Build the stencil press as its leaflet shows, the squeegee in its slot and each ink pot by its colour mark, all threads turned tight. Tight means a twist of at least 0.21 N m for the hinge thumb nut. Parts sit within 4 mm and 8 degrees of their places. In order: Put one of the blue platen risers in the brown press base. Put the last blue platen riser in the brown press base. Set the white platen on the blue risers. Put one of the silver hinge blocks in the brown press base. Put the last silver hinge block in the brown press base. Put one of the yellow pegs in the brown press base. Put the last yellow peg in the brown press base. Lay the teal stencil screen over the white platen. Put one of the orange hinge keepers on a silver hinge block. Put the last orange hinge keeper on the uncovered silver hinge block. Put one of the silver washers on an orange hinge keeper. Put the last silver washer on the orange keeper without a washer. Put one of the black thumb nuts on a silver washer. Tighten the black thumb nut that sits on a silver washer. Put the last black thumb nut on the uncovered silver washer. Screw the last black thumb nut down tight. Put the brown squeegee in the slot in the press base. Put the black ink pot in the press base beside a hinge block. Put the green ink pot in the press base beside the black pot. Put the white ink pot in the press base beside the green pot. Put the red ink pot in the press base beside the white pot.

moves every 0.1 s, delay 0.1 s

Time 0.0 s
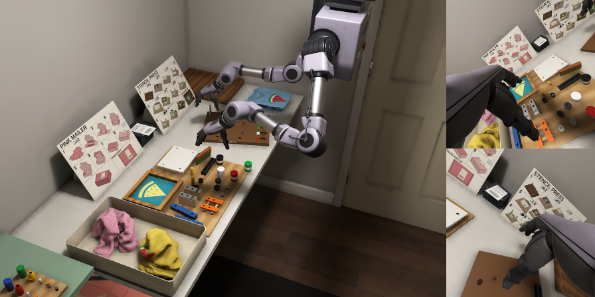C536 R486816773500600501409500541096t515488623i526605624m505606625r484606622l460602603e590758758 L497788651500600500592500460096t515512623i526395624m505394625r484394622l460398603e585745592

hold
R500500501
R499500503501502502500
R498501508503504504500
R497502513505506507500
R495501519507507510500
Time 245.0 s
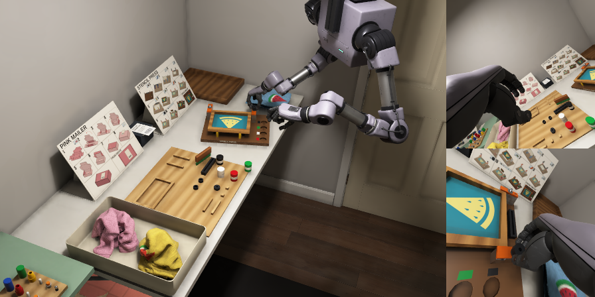C536 R550837809500600499424501565022t515528624i522565625m505565625r488542556l472540550e643758815 L559759647453584525574554460040t515481624i523426626m505426625r489460566l473462559e674761635

R500500501501563499500
R500501501501564499500
R501500501501563498500
R501500500501563498500
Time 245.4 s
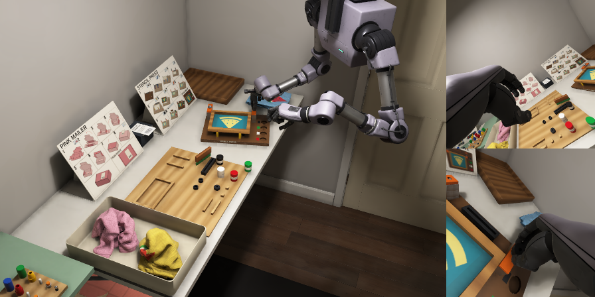C536 R549837809499600499502501600021t515528624i522564625m505565625r488542556l472540550e630768799 L559759647453584525574554460040t515481624i523426626m505426625r489460566l473462559e674761635

R501500500500557498500
R501500500500535498500
hold
R501500500500502499500
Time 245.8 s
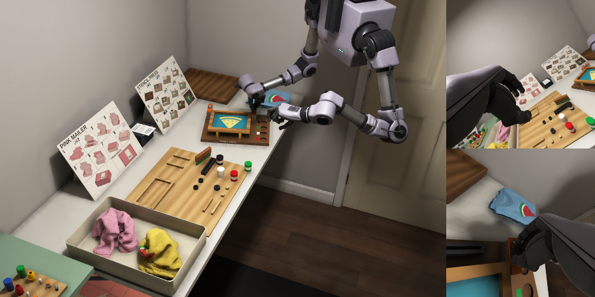C536 R549837809500600500562500578021t515528624i522564625m505565625r488542556l472540550e613770798 L559759648453584525574554460040t515481624i523426626m505426625r489460566l473462559e674761635

hold
Rt501510497i500496499m500495498r500501500
Rt500503500i500499500m500499500r500501500
Rt500499500i500501500m500501500r500499500
Rr500499500
Ri500501500m500501500
Rt500499500i500501500m500501500
Rt500497500i500504500m500504500
Rt500494500i501506500m500506500r500499503l500499503
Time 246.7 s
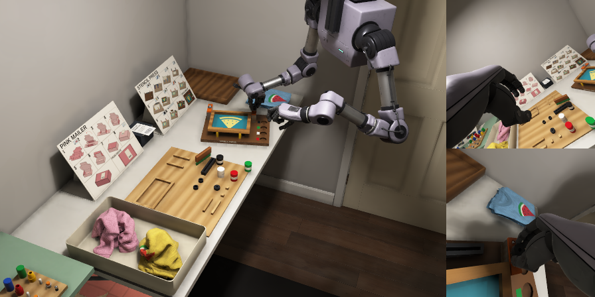C536 R550837809500600500562500578026t515525625i522566625m505566625r488542556l472540550e612770798 L559759647453584525574554460040t515481624i523426626m505426625r489460566l473462559e674761635

Rr500499505l500499504
Rt500498500r500499505l500499504
Rr500499506l500499505
Rr500499505
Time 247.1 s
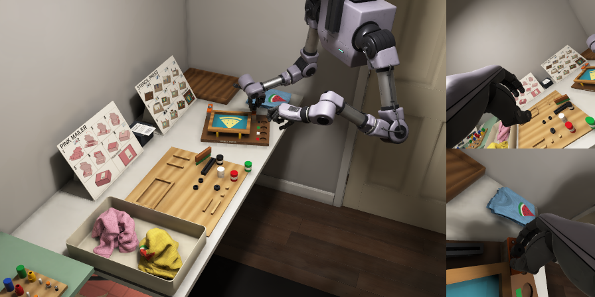C536 R550837809500600500562500578037t515520625i523572625m505572625r489541560l472539554e612770798 L559759647453584525574554460040t515481624i523426626m505426625r489460566l473462559e674761635

R500500499500495500500l500499504
R500500499500473500500r500500502l500499502
R500501500500451500500
R502501500500441500500
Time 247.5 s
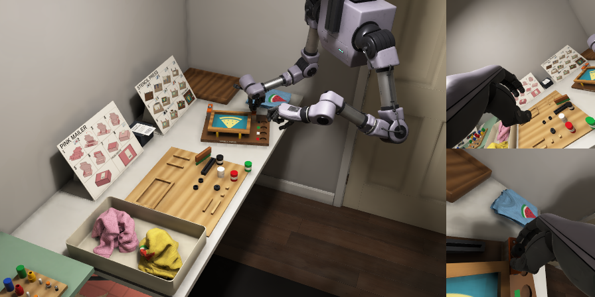C536 R549837809500600500557500582036t515521625i523572625m505572625r489540565l473538559e615770797 L559759648453584525574554460040t515481624i523426626m505426625r489460566l473462559e674761635

R501500500500438501500
R500499500500437501500
R501499500500436501500
R501499500500438502500
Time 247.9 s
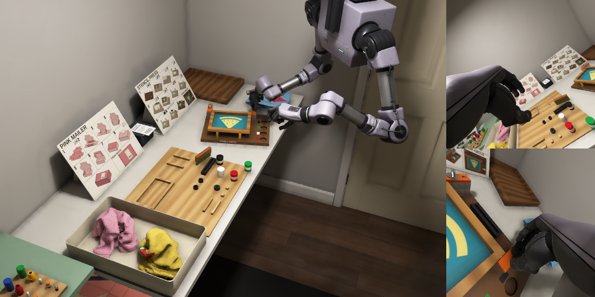C536 R550838809501600500466501594036t515521625i523572625m505572625r489540566l473538559e634766802 L559759647453584525574554460040t515481624i523426626m505426625r489460566l473462559e674760635

R501500500499437501500
R501500500499437501500
R500499500499438501500
R501499500499448501500
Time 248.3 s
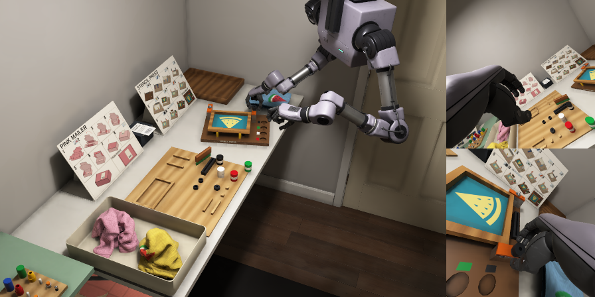C536 R550838809501600501406501533036t515521625i523572625m505572625r489540566l473538559e644755820 L559759647453584526574554460040t515481624i523426626m505426625r489460566l473462559e674760635

R500499500499457501500
R500499500499460500500
R499499501499462500500
R499499501499462500500
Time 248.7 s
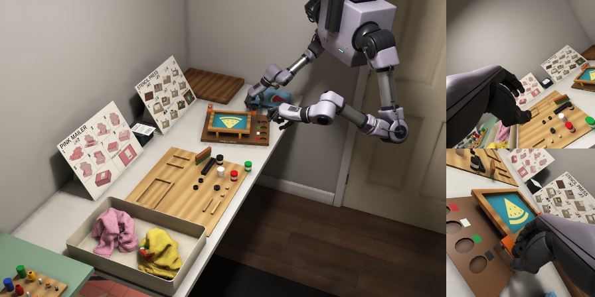C536 R550838809500600501405500468036t515521625i523572625m505572625r489540566l473538559e639746835 L559759647453584525574554460040t515481624i523426626m505426625r489460566l473462559e674760635

R500499501499462499500
R500499500499461499500
R499499500499459499500
R500498499499459499500
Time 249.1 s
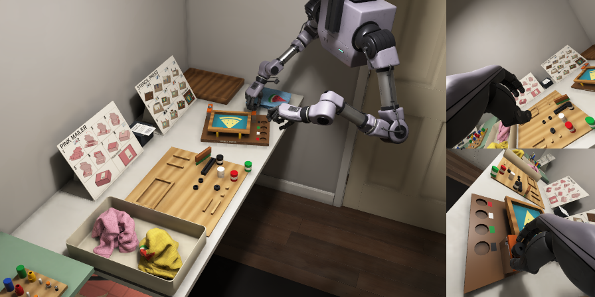C536 R550838809500600501430501428036t515521625i523572625m505572625r489540566l473538559e624738846 L559759648453584525574554460040t515481624i523426626m505426625r489460566l473462559e674761635

R499498499499453499500
R500499500499445499500
R499499499499438499500
R499499499500438499500
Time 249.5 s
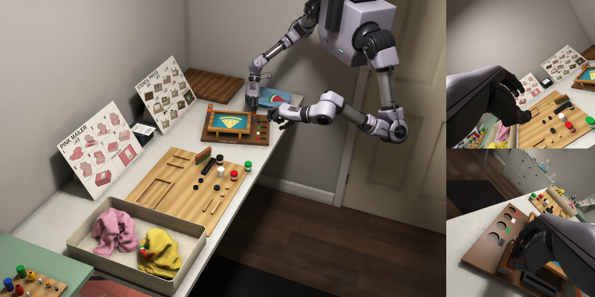C536 R550838809499600501497501400036t515521625i523572625m505572625r489540566l473538559e611740845 L559759648453584525574554460040t515481624i523426626m505426625r489460566l473462559e674761635

R499499500500437499500
R499500500501437499500t500502500m500499500
R499499500501453498500t500505500i500497501m500496500
R500499499501476498500t500506500i499494500m500495500
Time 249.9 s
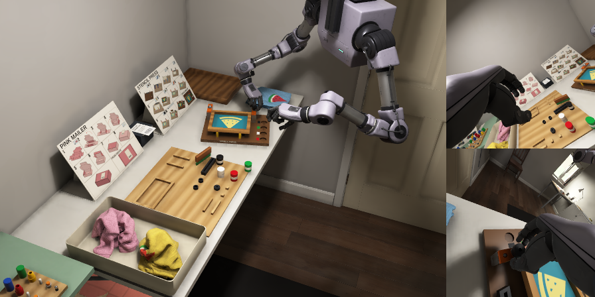C536 R550838809498600499575501434036t515521625i523572625m505572625r489540566l473538559e601754830 L559759648453584525574554460040t515481624i523426626m505426625r489460566l473462559e674761635

Rt500506500i499493500m500495500
Rt500501500i499494500m500495500
Ri500495500m500495500
Rt501506498i500499499m500499499
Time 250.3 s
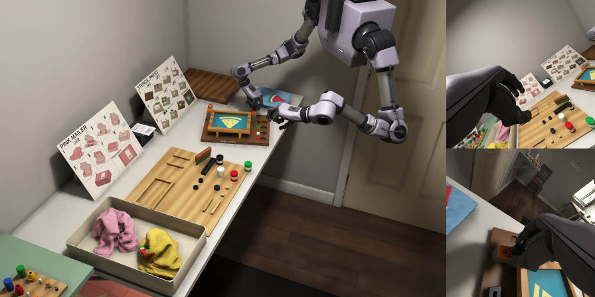C536 R550837809500600500587500451025t515525625i522565626m505566625r489540566l473538559e599757824 L559759648453584525574554460040t515481624i523426626m505426625r489460566l473462559e674761635

Rt501512497i500498498m500498498r500500498l500500498
Rt501516496i500496498m500497498r500500497
R501500500500515500500l500500497
R501500500500538500500t501515496i500494499m500495498r500500497
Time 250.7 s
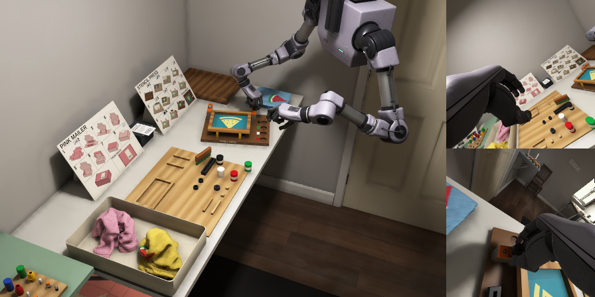C536 R550837809500600500586500449023t515527624i522565625m505565625r489540564l473538557e599757824 L559759647453584525574554460040t515481624i523426626m505426625r489460566l473462559e674761635

R501500500500556500500r500500497l500500498
R501500499499563500500l500500498
R501500499499564500500r500500497l500500498
R501500499499563501500l500501498
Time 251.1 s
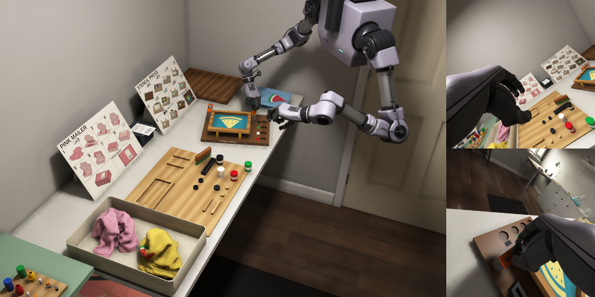C536 R550838809500600501527501404022t514528624i522564625m505565625r489540561l473538555e605747838 L559759648453584526574554460040t515481624i523426626m505426625r489460566l473462559e674760635

R500500499499559501500m500494498r500501497l500501498
R500500500499550501500
R500500500500545501500
R500500500500542501500t503513497r500501499l500501498
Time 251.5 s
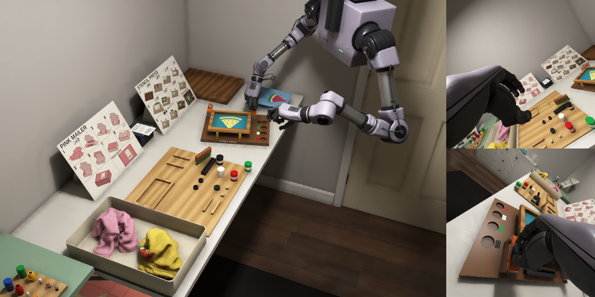C536 R550838809501600500452501412022t514528624i522565625m505565625r488541557l473539553e616736848 L559759647453584525574554460040t515481624i523426626m505426625r489460566l473462559e674760635

R500500500500540501500
R500500500500538501500
R500500499500537501500i499493498r500501499l500501500
R500500499500539501500
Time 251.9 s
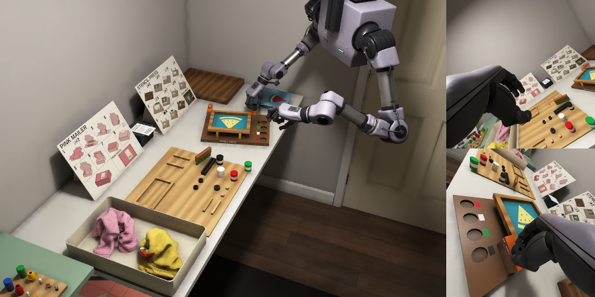C536 R550838809501600500413501450022t515528624i522565625m505565625r488542557l472540551e632741841 L559759647453584525574554460040t515481624i523426626m505426625r489460566l473462559e674760635

R500500499501540501500
R500500500501542501500
R499500500501550501500
R499500500501557501500
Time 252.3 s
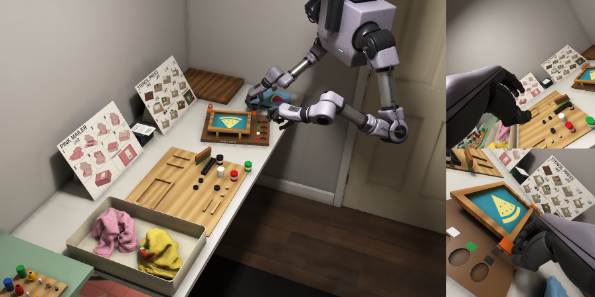C536 R550838809501600500400501498022t515528624i522565625m505565625r488543556l472540551e642749829 L559759647453584525574554460040t515481624i523426626m505426625r489460566l473462559e674761635

R499500500501561500500
R499500501500563500500
R500500501501564500500
R500500501501562500500
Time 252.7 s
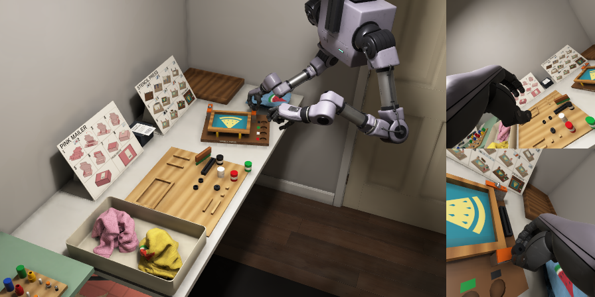C536 R550838809500600499432501573022t515528624i522565625m505565625r488543556l472540551e642761810 L559759647453584525574554460040t515481624i523426626m505426625r489460566l473462559e674761635

R500500501501562499500
R500500501500562499500
R500500501500563498500
R501500501500558498500
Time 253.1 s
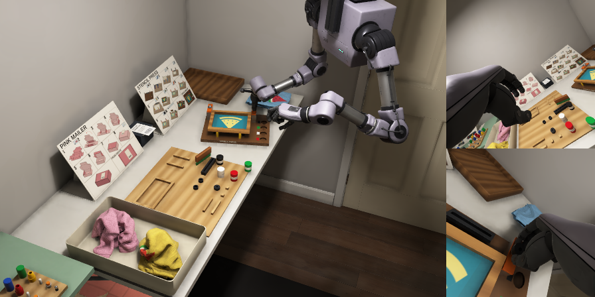C536 R549838809499600499524501597022t515528624i522565625m505565625r488543556l472540551e625769797 L559759647453584525574554460040t515481624i523426626m505426625r489460566l473462559e674761635

R501499500501536498500
hold
R501500500500502499500
hold
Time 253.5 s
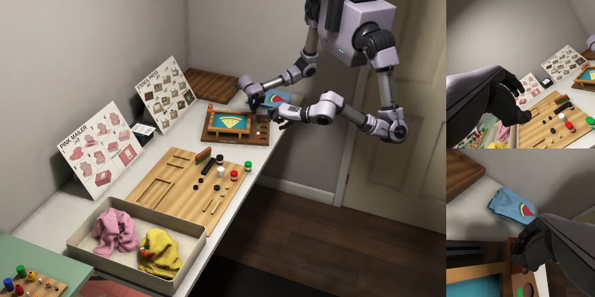C536 R549838809500600501562500578022t516528624i522565625m505565625r488543556l472540551e612770797 L559759648453584525574554460040t515481624i523426626m505426625r489460566l473462559e674761635

Rt500509498i500495499m500496499
Rt500503500i500499500m500499500
Rt500499500i500501500m500501500
hold
Ri500501500m500501500
Rt500500499i500501500m500501500
Rt500497500i500504500m500504500
Rt500494500i501505500m500505500r500499503l500499503
Rt499495500r500499505l501498505
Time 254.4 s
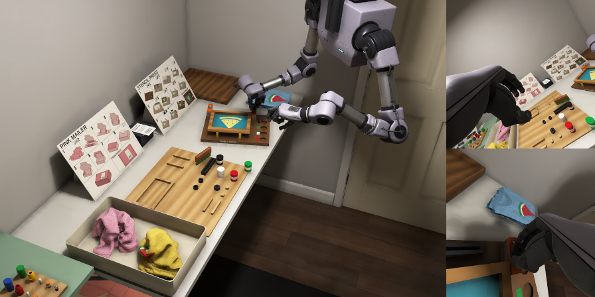C536 R550838809500600500562500578028t516525624i522568625m505567625r488543556l472540551e612770797 L559759647453584525574554460040t515481624i523426626m505426625r489460566l473462559e674761635

Rt499498500m500503500r500499506l501498506
R500500500500494500500i500501500r500499506
R500500500500473500500r500499505l500499503
R500501499499452500500
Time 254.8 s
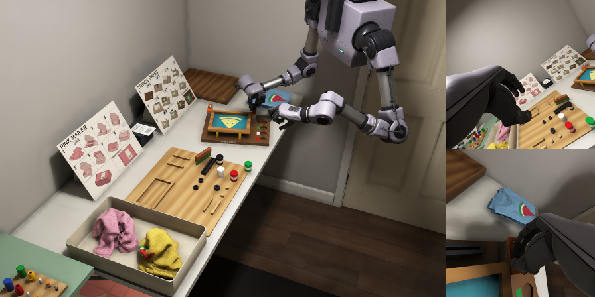C536 R550838809500600500560500580036t515521624i523572625m505572625r489541562l473538557e613770797 L559759648453584525574554460040t515481624i523426626m505426625r489460566l473462559e674761635

R501501500500440500500l500500502
R500500500500438501500r500500501l500500501
R500499500500436501500
R501499500500437501500
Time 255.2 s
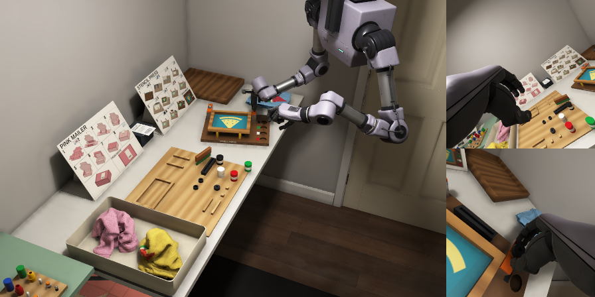C536 R549838809501600500489500599036t515521624i523572625m505572625r489540565l473538559e630768799 L559759647453584525574554460040t515481624i523426626m505426625r489460566l473462559e674760635

R501499500500437501500
R501500500499436501500
R501500499499438501500
R501499500499439501500
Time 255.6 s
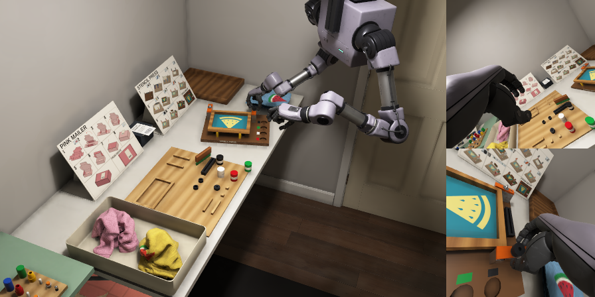C536 R550838809501600501416501554036t515521624i523572625m505572625r489540566l473537560e643758814 L559759647453584526574554460040t515481624i523426626m505426625r489460566l473462559e674760635

R500499500498448501500
R499499501498456501500
R499499500499459501500
R500499501499461500500
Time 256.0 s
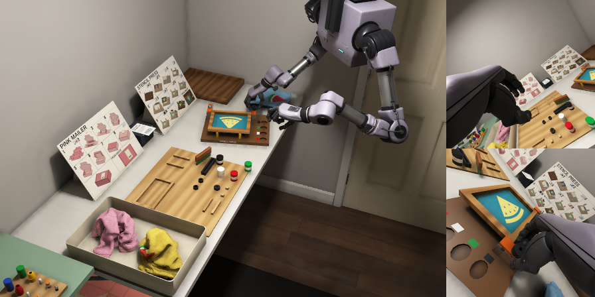C536 R550838809500600501402500481036t515521624i523572625m505572625r489540566l473537560e641748832 L559759648453584525574554460040t515481624i523426626m505426625r489460566l473462559e674760635

R500499501499462499500
R500499501500462499500
R500499499500461500500
R499499499499460499500
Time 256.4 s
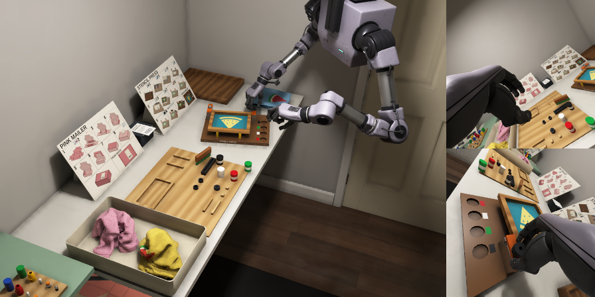C536 R550838809500600501421501438036t515521624i523572625m505572625r489540566l473537560e629740844 L559759648453584525574554460040t515481624i523426626m505426625r489460566l473462559e674761635

R499498500499459499500
R499498500499453499500
R499499499499445499500
R498499499499440499500
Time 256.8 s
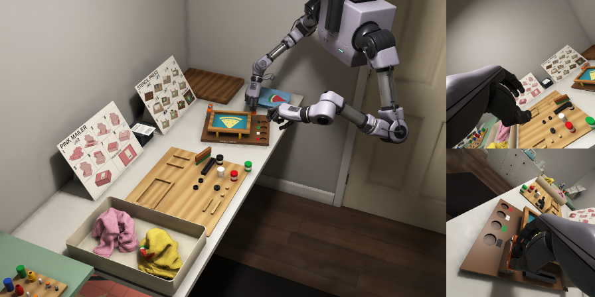C536 R550838809499600501477501403036t515521624i523572625m505572625r489540566l473537560e614737847 L559759648453584525574554460040t515481624i523426626m505426625r489460566l473462559e674761635

R499499500499438499500
R500499500500438498500
R500499500501438498500t500501500
R499499499501452498500t500504500i500496500m500497500
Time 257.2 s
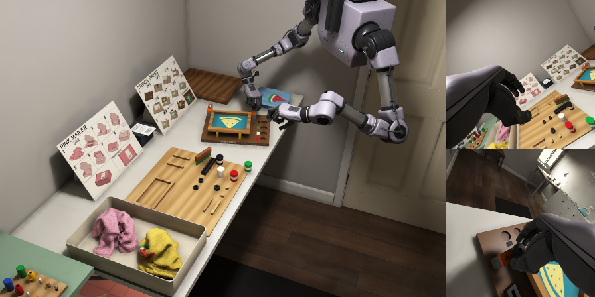C536 R550838809498600499549500413036t515521624i523572625m505572625r489540566l473537560e603750834 L559759648453584525574554460040t515481624i523426626m505426625r489460566l473462559e674761635

R499499499501477499500t500508500i499493500m500493500
Rt500505500i500495500m500490500
Rt501500500i500495500m500496500
Rt501499500i500496500m500496500
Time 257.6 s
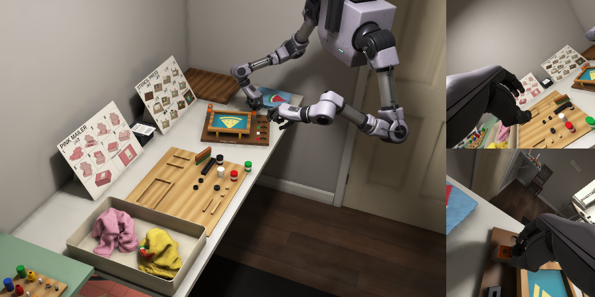C536 R550838809499600499587500451026t514525625i522566625m505566625r489540566l473537560e599757824 L559759648453584525574554460040t515481624i523426626m505426625r489460566l473462559e674761635

Rt501507498i500498499m500499499
Rt501513497i500497499m500497499r500500497l500500498
hold
R501500500500515500500i500496499m500497499r500500497l500500497
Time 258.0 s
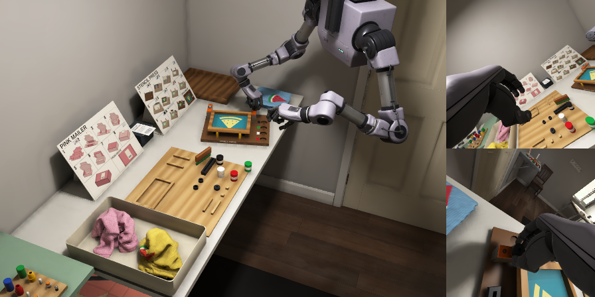C536 R550838809500600500587500451023t515527624i522565625m505564625r489540564l473537558e599758824 L559759647453584525574554460040t515481624i523426626m505426625r489460566l473462559e674761635

R501501500500539500500t501510498m500496498r500500497
R501500501500556500500t501511498l500500498
R501500500499563500500t501512497i500495498r500500497l500500498
R501500500499564500500t502513496i500494498m500495498r500501497l500500498
